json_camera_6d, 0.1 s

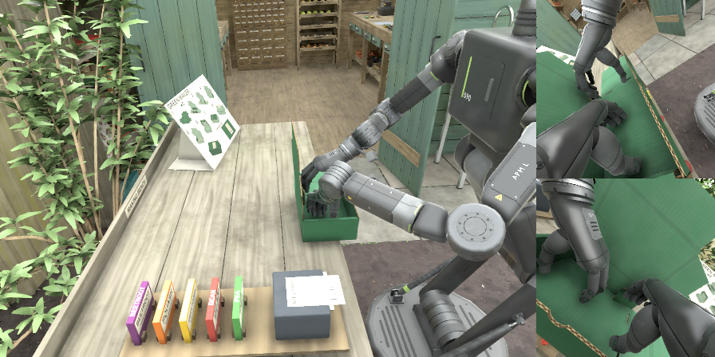R 163 34 1123, -19 86 47, -97 -9 -23, 70, tips 15 4 124, 21 89 125, 4 90 125, -12 91 121, -27 89 109. L 173 123 1031, 4 87 48, 15 47 -87, 71, tips 15 -4 124, 20 -93 125, 4 -88 125, -12 -90 122, -28 -92 108. Base. Camera 1519, -5 -86 -51
{"right": {"position": [0.163, 0.034, 1.123], "rotation": [0.154, 0.500, -0.852, -0.970, -0.089, -0.228], "gripper": 0.070, "thumb": [0.015, 0.004, 0.124], "index": [0.021, 0.089, 0.125], "middle": [0.004, 0.090, 0.125], "ring": [-0.012, 0.091, 0.121], "little": [-0.027, 0.089, 0.109]}, "left": {"position": [0.173, 0.123, 1.031], "rotation": [0.988, -0.107, 0.112, 0.150, 0.472, -0.869], "gripper": 0.071, "thumb": [0.015, -0.004, 0.124], "index": [0.020, -0.093, 0.125], "middle": [0.004, -0.088, 0.125], "ring": [-0.012, -0.090, 0.122], "little": [-0.028, -0.092, 0.108]}, "base": [0.000, 0.000, 0.000]}

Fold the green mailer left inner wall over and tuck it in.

{"right": {"position": [0.164, 0.016, 1.112], "rotation": [0.160, 0.498, -0.852, -0.978, -0.036, -0.205], "gripper": 0.070, "thumb": [0.015, 0.005, 0.124], "index": [0.021, 0.089, 0.125], "middle": [0.005, 0.089, 0.125], "ring": [-0.012, 0.090, 0.121], "little": [-0.028, 0.091, 0.108]}, "left": {"position": [0.177, 0.141, 1.035], "rotation": [0.987, -0.119, 0.104, 0.145, 0.420, -0.896], "gripper": 0.072, "thumb": [0.015, -0.005, 0.124], "index": [0.021, -0.085, 0.126], "middle": [0.002, -0.096, 0.128], "ring": [-0.012, -0.090, 0.122], "little": [-0.028, -0.092, 0.108]}, "base": [0.000, 0.000, 0.000]}
